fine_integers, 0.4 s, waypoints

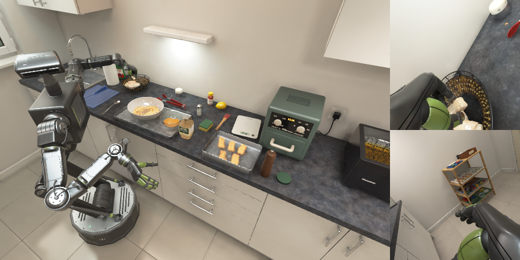R 486 -419 111, 90 -4 -43, -4 -100 0, 96, tips 15 -12 123, 21 106 124, 4 106 126, -13 107 121, -27 101 104. L 356 601 136, -8 18 -98, -89 -46 -1, 3, tips 15 -33 125, 16 -60 125, 7 -43 73, -10 -41 64, -21 -40 58. Base. Camera 541 -1089 911, 15 76 -63, 98 -19 1
48638,-41926,11078,26349,-585,16671,9600,1527,-1238,12296,2092,10623,12401,388,10630,12552,-1262,10671,12147,-2734,10118,10393,35639,60131,13639,-25749,15702,2528,338,1482,-3347,12457,1550,-6022,12547,674,-4349,7262,-978,-4073,6440,-2141,-3965,5804,0,0,0

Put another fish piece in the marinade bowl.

48655,-41913,11046,26360,-590,16664,9600,1510,-1300,12320,2086,10637,12413,383,10647,12549,-1254,10584,12150,-2818,10427,10200,34580,50501,13831,-20905,21220,2068,0,1501,-3615,12397,1548,-5725,12504,672,-4344,7266,-980,-4072,6454,-2115,-3967,5807,2,-4,1
